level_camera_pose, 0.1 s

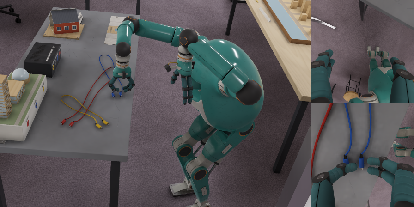R -71 1048 1566, 0 100 0, 96 0 27, 20, tips 0 -19 130, 12 18 131, -12 18 131. L 182 830 1280, 0 100 0, -35 0 94, 126, tips 0 75 145, 12 -74 147, -12 -74 147. Base. Camera 1951, 6 58 82, 100 -10 0
R482762641500600500596500527020t500500500i500500500m500500500 L546707570500600500465500594126t500500500i500500500m500500500 B500500500

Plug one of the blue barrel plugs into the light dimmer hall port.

R483765642500600500596500527020i500501500m500501500
